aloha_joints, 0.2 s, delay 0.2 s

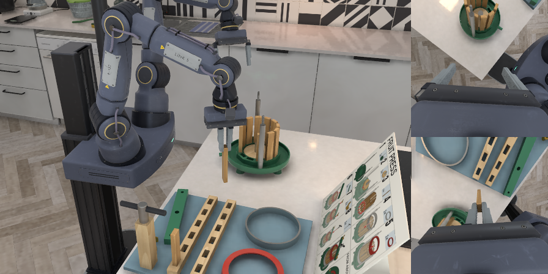R joints -38 22 -50 92 -4 70 58, 452 -277 190, 0 -1 -100, -91 -41 0, 10. L joints -12 -3 -5 102 -1 69 -56, 392 185 275, 19 -36 -92, -88 -48 1, 110. Torso joints 577. Base. Camera 643 -1271 789, -21 85 -49, 97 24 -1
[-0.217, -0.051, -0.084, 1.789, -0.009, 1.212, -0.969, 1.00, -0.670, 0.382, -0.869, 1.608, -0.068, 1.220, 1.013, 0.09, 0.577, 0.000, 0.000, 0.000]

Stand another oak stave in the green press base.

[-0.217, -0.052, -0.084, 1.789, -0.009, 1.212, -0.969, 1.00, -0.822, 0.434, -0.767, 1.610, -0.053, 1.243, 1.062, 0.00, 0.577, 0.000, 0.000, 0.000]
